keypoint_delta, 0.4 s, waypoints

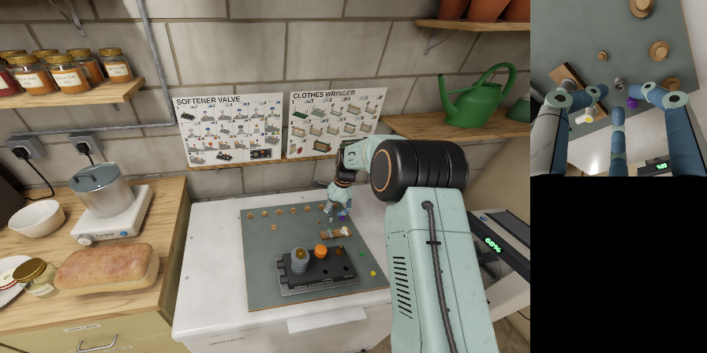R 272 633 559, 0 100 0, 78 0 63, 29, tips 0 -23 146, 20 11 146, -19 11 146. Base. Camera 704, 0 63 78, 100 0 0

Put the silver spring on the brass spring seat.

R500536501503500502496500496t500500501i500500501m500500501 B500500500
